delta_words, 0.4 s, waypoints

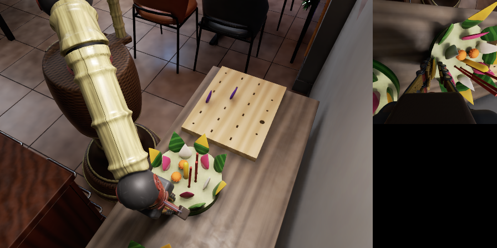R -59 757 284, 14 96 25, 45 -29 85, 18. Base. Camera 1640, -1 80 60, 100 1 0

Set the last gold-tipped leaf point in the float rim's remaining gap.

R left 8 up 58 near 15 tipaway 0 B500500500
